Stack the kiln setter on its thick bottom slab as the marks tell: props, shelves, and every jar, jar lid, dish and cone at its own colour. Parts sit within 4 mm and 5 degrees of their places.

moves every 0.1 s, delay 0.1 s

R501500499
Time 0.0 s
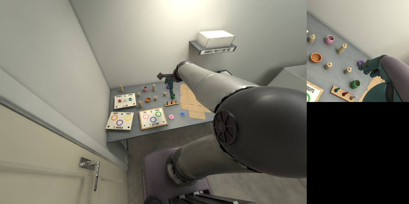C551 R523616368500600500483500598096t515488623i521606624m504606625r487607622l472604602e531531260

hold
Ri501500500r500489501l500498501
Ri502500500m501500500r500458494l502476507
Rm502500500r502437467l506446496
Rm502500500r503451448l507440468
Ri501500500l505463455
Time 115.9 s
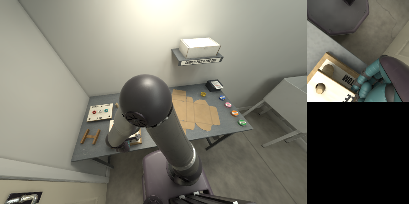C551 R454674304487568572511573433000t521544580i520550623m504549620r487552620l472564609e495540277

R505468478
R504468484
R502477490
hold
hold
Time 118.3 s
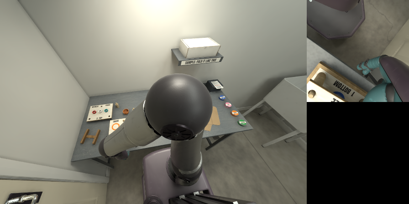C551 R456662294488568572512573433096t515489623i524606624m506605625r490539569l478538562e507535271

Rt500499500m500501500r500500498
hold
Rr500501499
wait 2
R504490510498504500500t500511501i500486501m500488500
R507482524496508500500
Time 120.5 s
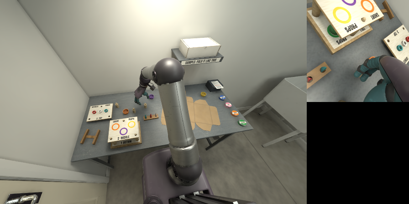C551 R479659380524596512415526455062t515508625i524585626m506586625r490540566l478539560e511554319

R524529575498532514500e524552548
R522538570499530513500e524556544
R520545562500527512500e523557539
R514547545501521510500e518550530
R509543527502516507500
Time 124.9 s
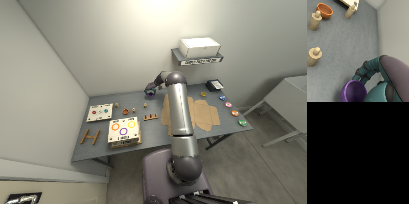C551 R490678414499600500400499505043t515516624i524574625m506575625r490540560l479539554e524582342

R476467446500484500500
R475472444500483500500
R475476442499482500500t501513498r499501499l500501499
R475479441499481500500
R474482440499481500500
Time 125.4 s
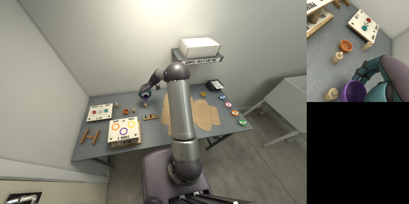C551 R480665391500600500402500481043t515516624i524574625m506575625r490541557l479540552e521564331

R474484440500480500500t501512498r500501499l500501499
R474486439500480500500e488477474
R474487439500480500500
R473489439499481500500i499494499r500502499
R473490439499481500500
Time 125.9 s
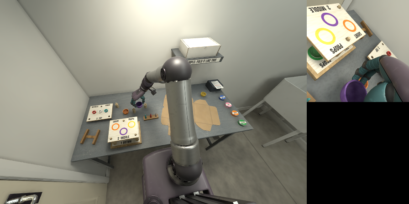C551 R468659366500600500412500453043t515516624i524574625m506575625r490542556l478541551e517553319

R474492439499481500500
R474493438500481500500
R474494438500482500500
R474496438500484500500
R474498439500485500500
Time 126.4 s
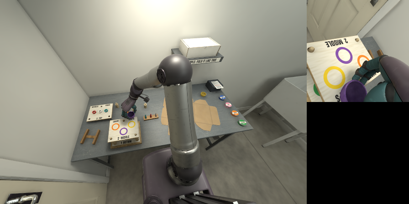C551 R457656341500600500427500431043t515516624i524574625m506575625r490543556l478541551e513546310

R474500441500487500500e487493483
R479505449500489500500e487497488
R484509461499492500500e488500494
R492509477
R496505489
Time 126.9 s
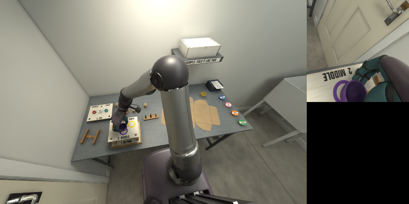C551 R447658319501600500440500420043t515516624i524574625m506575625r490543556l478541551e508544304

hold
R501499498500500501500
hold
hold
hold
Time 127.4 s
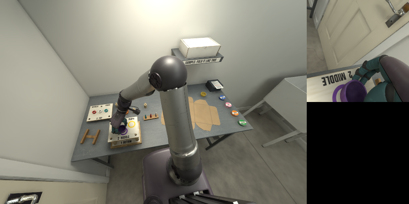C551 R446659318500600500441500420043t515516624i524574625m506575625r490543556l478541551e508544304

hold
Rt502513498m500493498l500501500
R502500500
hold
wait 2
R501503499
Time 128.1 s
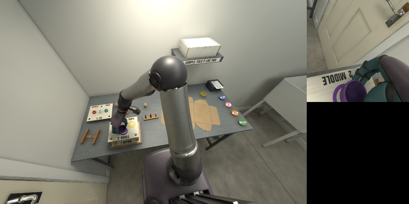C551 R447659318500600500441500420043t517516624i524574625m506575625r490544556l478542551e508544304

R501507499501500501500
R501510499
R501509499t500512498
R501505499501500501500
hold
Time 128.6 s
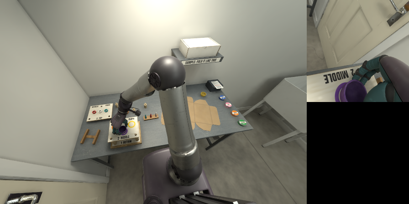C551 R447662318499600500441500420043t516516624i524574625m506575625r490544556l478542551e507545305

R501500499
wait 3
Rt500509499i499496499m500495499
R501499499t500503500i500499500m500498500
R501498499t500499500i500501500m500501500
R501496500t500497500i500503500m500503500
R501486501t500495500i500505500m500505500
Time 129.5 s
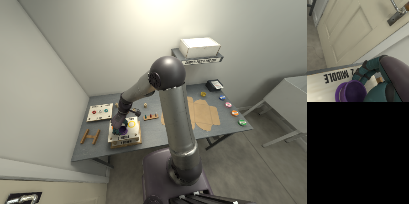C551 R446662318499600501441500420046t516514624i524575625m506576625r490544556l478542551e507545305

R500476506500502500500t499491500i500511500m500510500r500498504l501498503
R497473522500505500500t499495500i500509500r500499503l500499503
R494477539500508500500t499498500m500505500r500498506l500499504
R491488554500511500500r500499503
R490498560499512500500t500501500l501498504e490517524
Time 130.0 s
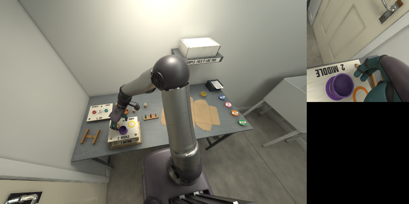C551 R445654327499600501436500423064t515507624i524586625m507586625r490541561l478541555e509544304

R490508561500514500500t500501500r500500502
R490515560500514500500l501499503
R490521558500515500500r500500502
R491525557500515500500r500500502
R491531554500515500500r500500502
